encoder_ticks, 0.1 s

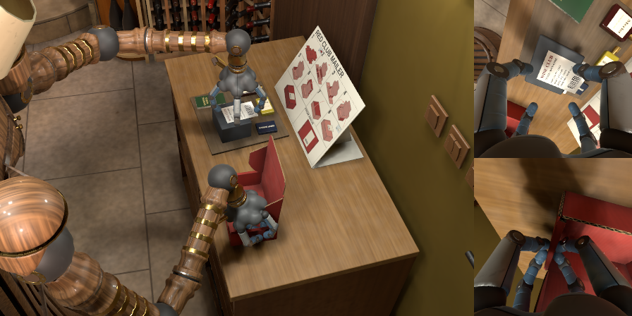R joints 24 21 -64 105 -3 -104 -6, 646 -50 842, 36 -17 -92, 68 72 13, 11, tips 0 -20 172, 12 2 171, -1 10 172, -19 -8 172. L joints 53 66 -84 83 66 -93 -85, 745 385 935, 0 0 -100, 40 92 0, 111, tips 0 65 179, 65 0 179, 0 -65 179, -65 0 179. Torso joints 411. Base. Camera 224 -901 2329, 24 59 -77, 93 -38 0
2326,2286,1318,3242,2016,868,1975,11,0,-20,172,12,2,171,-1,10,172,-19,-8,172,2654,2804,1097,2998,2798,987,1078,111,0,65,179,65,0,179,0,-65,179,-65,0,179,411,0,0,2048

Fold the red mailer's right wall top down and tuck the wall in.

2324,2288,1319,3238,2018,868,1976,13,0,-22,172,14,2,171,0,12,172,-21,-7,172,2656,2803,1097,3002,2794,989,1084,111,0,65,179,66,0,179,0,-65,179,-65,0,179,411,0,0,2048
